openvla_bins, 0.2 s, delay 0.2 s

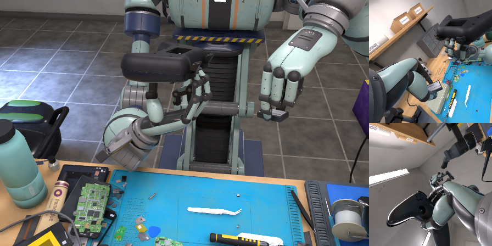R -12 -86 563, 10 -91 -40, 93 23 -29, 57, tips 16 8 125, 24 81 125, 7 81 125, -10 43 56. L 148 -22 544, -7 84 53, 71 -33 62, 13, tips 15 -27 124, 15 -64 126, 6 -45 63, -10 -42 57. Camera 1388, -1 -76 -65

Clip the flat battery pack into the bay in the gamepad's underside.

128 128 128 128 128 128 112 128 128 128 128 128 128 128 128 128 128 128 128 120 110 118 122 152 141 1 128 128 128 127 127 128 128 128 128 128 128 128
